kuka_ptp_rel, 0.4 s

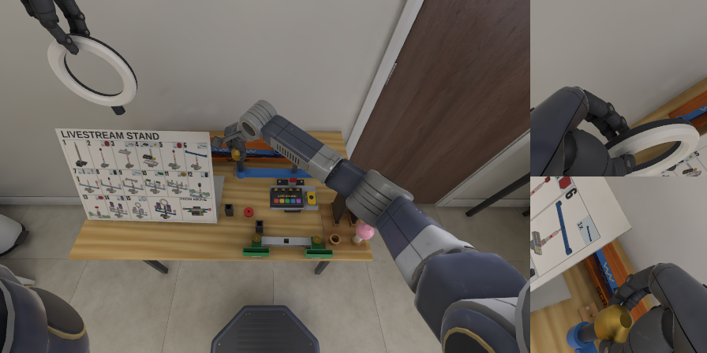R joints -2 57 -59 57 37 -59 16, 600 88 225, -2 -2 -100, 82 57 -2, 34, tips 15 21 124, 24 70 125, 6 70 125, -10 43 56, -22 42 51. L joints 55 98 -52 71 74 -92 14, 577 363 578, 0 0 -100, -100 -1 0, 16, tips 15 -30 125, 24 -61 126, 5 -62 125, -10 -43 56, -22 -42 51. Torso joints 713. Base. Head 0 55. Camera 107 2 803, 57 0 -82, 0 -100 0

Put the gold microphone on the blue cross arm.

R: PTP_REL {A1 0.09, A2 -0.27, A3 -0.04, A4 -0.16, A5 -0.09, A6 0.35, A7 -0.15}
R: GRIP(19.4)
L: GRIP(1.2)
